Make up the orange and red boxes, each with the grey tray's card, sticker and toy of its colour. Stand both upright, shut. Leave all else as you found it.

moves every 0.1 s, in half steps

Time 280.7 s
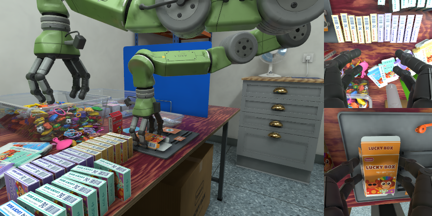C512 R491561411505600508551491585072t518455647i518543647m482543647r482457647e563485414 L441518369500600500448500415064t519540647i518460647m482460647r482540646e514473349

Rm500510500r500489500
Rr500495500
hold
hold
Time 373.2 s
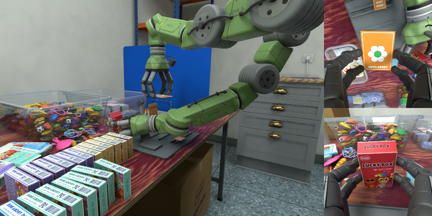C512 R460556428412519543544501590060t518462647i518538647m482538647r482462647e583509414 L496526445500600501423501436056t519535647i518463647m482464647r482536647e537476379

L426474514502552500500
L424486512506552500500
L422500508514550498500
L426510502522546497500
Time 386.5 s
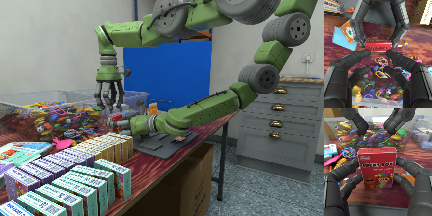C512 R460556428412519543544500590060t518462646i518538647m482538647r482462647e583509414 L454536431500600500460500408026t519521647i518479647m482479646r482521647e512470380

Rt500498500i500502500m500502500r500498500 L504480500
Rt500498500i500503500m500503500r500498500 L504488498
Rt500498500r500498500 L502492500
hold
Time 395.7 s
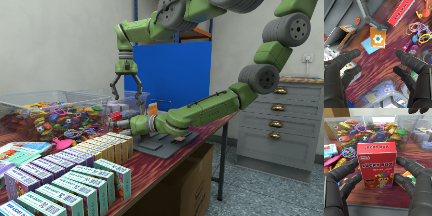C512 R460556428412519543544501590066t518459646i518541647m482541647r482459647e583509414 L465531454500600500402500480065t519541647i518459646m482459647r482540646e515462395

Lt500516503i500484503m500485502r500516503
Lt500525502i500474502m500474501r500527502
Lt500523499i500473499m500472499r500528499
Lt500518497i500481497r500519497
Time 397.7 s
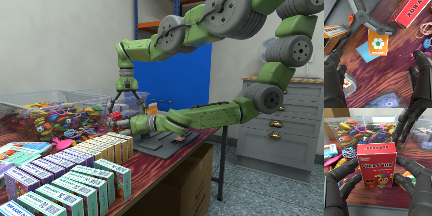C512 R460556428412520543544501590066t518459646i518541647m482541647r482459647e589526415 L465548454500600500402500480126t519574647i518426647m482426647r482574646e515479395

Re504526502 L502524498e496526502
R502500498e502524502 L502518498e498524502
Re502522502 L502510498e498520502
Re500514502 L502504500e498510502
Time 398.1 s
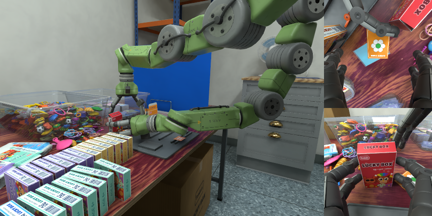C512 R460556428412519543544501590066t518459646i518541647m482541647r482459647e590532416 L465553454500600500402500480126t519574647i518426647m482426647r482574646e515485395

Le498500502
hold
Re498500502 Le498498502
hold
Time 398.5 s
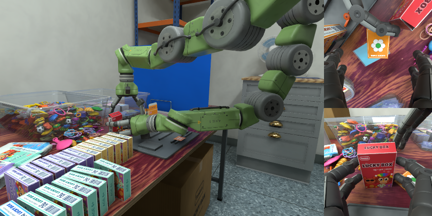C512 R460556428412519543544501590066t518459646i518541647m482541647r482459647e590532416 L465553454500600500402500480126t519574647i518426647m482426647r482574646e515485395

Lt500497500i500502500m500502500r500497500
L502500498t500492500i500508500m500508500r500492500
L502502496t500488500i500512500m500511500r500488500
L502504496t500489500i500511500m500510500r500488500
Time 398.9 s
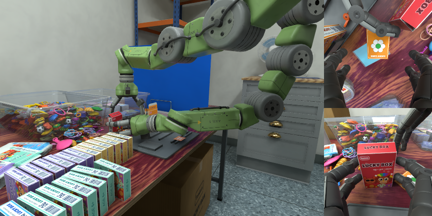C512 R460556428412519543544501590066t518459646i518541647m482541647r482459647e590532416 L465553454500600500402500480112t519564647i518436647m482436647r482564647e515485395

L502504498t500492500i500511500m500510500r500488500
L504504498t500494500i500511500m500510500r500488500
L504502498t500495500i500511500m500510500r500488500
L502504498t500495500i500511500m500510500r500488499
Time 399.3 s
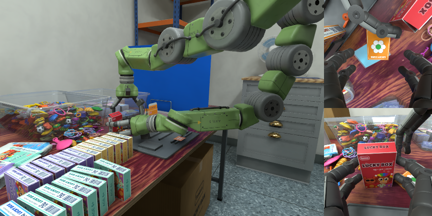C512 R460556428412519543544501590066t518459646i518541647m482541647r482459647e590532416 L465555454500600500402500480091t519556647i518449647m482447647r482549647e515486394

L502504498t500493500i500511497m500510500r500488494
L502506498t500492500i500511493m500510496r500488490
L502508498500498500500t500491499i500510489m500511491r500494493
L502508498t500491496i500505493m500506493r500497494
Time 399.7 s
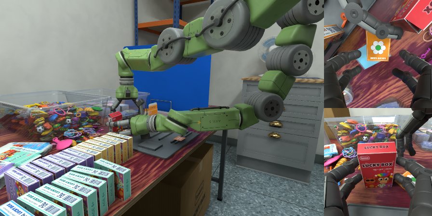C512 R460556428412519543544501590066t518459646i518541647m482541647r482459647e590532416 L465556454500600500402500480067t519546646i518463639m482461642r482537638e515486395

L502508498t500491493i500502495m500504493
L502510498t500493492m500502495
L504512496t500495493m500502497
L504514498t500494499i500508498m500507499r500493498
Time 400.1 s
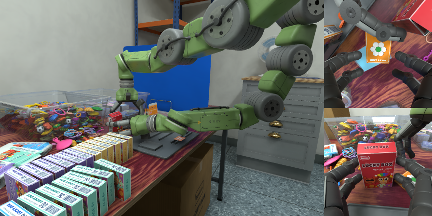C512 R460556428412519543544501590066t518459646i518541647m482541647r482459647e590532416 L466559454500600500402500480057t519537638i518464636m482464636r482536636e515487395

L502514498t500501501i500501500m500500499r500500501
L502514498t500499499i500501500m500501499r500499500
L502514498t500501497i500496501m500497500r500504501
L502514498r500502500
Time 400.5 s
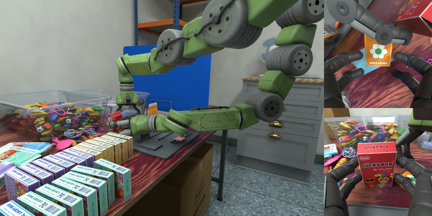C512 R460556428412519543544501590066t518459646i518541647m482541647r482459647e590532416 L465562454500600500402500480054t519536636i518465636m482465636r482535636e514487395

L502514498
L502510498
L502508498
L504506498
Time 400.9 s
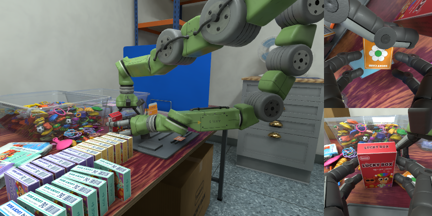C512 R460556428412519543544501590066t518459646i518541647m482541647r482459647e590532416 L465565454500600500402500480056t518536636i518464636m482464636r482536636e514487395

L504504498
L502502498
hold
hold
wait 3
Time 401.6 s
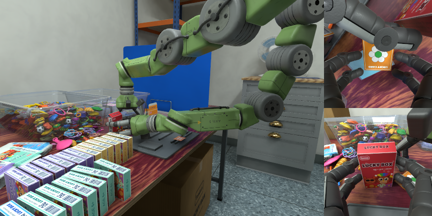C512 R460556428412519543544501590066t518459646i518541647m482541647r482459647e590532416 L465566454500600500402500480056t519536636i518464636m482464636r482536636e514487396

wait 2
L504500496t500498500i500502500m500502500r500498500
L504502496t500495499i500507499m500507499r500493499
L502504498t500498499i500503499m500502499r500498499
L502504498t500496498i500507498m500506498r500494498
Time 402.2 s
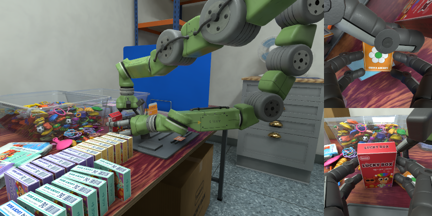C512 R460556428412519543544501590066t518459646i518541647m482541647r482459647e590532416 L465567454500600500402500480048t518533635i518468635m482468635r482531635e514487396

L502502498t500494498i500510497m500509497r500491497
L504504498t500502499i500497499m500497499r500503499
Lt500504500
Lr500508501
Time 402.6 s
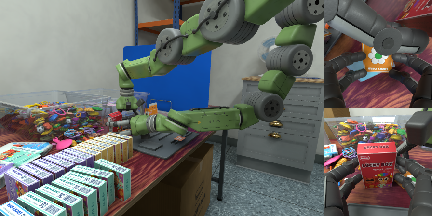C512 R460556428412519543544501590066t518459646i518541647m482541647r482459647e590532416 L465568454500600500402500480047t518532634i518470634m482470634r482531634e513486396

L504500496i500495501m500495501
hold
hold
hold
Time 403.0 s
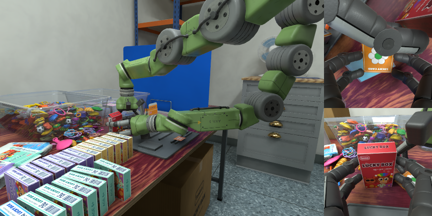C512 R460556428412519543544501590066t518459646i518541647m482541647r482459647e590532416 L465568454500600500402500480052t518534634i518466634m482466634r482534634e514486396

L502502498500500498500
hold
L502502496502500498500
hold
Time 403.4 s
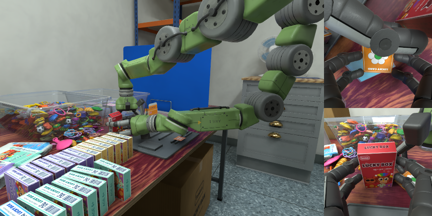C512 R460556428412519543544501590066t518459646i518541647m482541647r482459647e590532416 L465568454502600501402502480053t518534634i518466634m482465634r482534634e513485396

hold
L504502498t500498498i500502497m500502497r500497497
Lt500495497i500505497m500505497r500495497
Lm500505497
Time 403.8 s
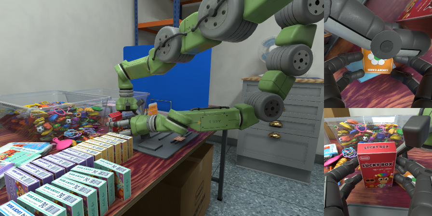C512 R460556428412519543544501590066t518459646i518541647m482541647r482459647e590532416 L466568454502600501402502480048t518532632i518467632m482467632r482532632e513485396

Lt500500501i500502500m500502500r500499500
Lt500498500i500506499m500505499r500495499
hold
Lt500497499m500506499
L502500498
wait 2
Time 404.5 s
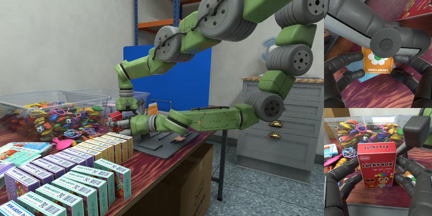C512 R460556428412519543544501590066t518459646i518541647m482541647r482459647e590532416 L465568454502600501402502480049t518532632i518468632m482468632r482532632e512485396

hold
hold
L504498496
L504496496
L502494496
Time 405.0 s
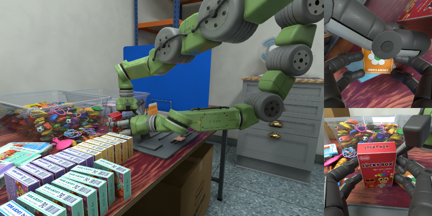C512 R460556428412519543544501590066t518459646i518541647m482541647r482459647e590532416 L466568454502600501402502480049t518532632i518468632m482468632r482532632e513486396

L502492498
L502490498
L504490498
hold
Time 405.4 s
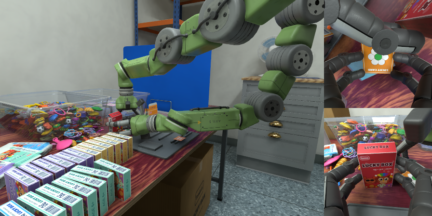C512 R460556428412519543544501590066t518459646i518541647m482541647r482459647e590532416 L466567454502600501402502480049t518532632i518468632m482468632r482532632e513486396

hold
hold
L502494500500502500500
L500490504502502498500
L500484508506504498500
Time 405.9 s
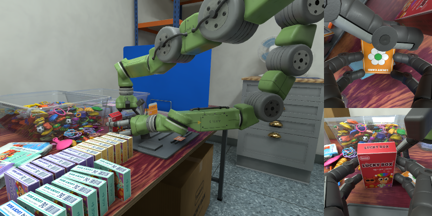C512 R460556428412519543544501590066t518459646i518541647m482541647r482459647e590532416 L465566454502600501402502480049t518532632i518468632m482468632r482532632e512484396

L500482508508506498500
L500480510510506496500
L498474512510506496500
L500466510510506496500
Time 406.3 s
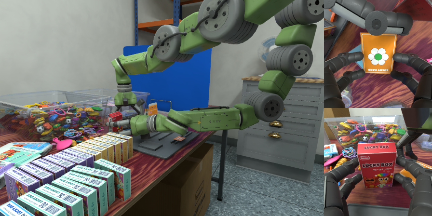C512 R460556428412519543544501590066t518459646i518541647m482541647r482459647e590532416 L465562457505600508401506485049t518532632i518468632m482468632r482532632e512484395

L500458508510506496500
L500446504510508494500
L500436502512508494500
L502432498512508494500
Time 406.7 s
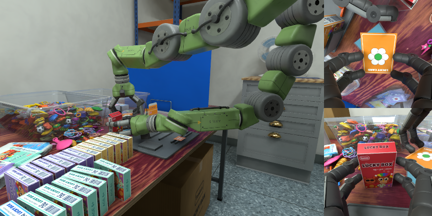C512 R460556428412519543544501590066t518459646i518541647m482541647r482459647e590532416 L464551459509598515401510491049t518532632i518468632m482468632r482532632e511484393

L504430492510508494500
L504430486508506496500
L507438476508506496500
L515456454
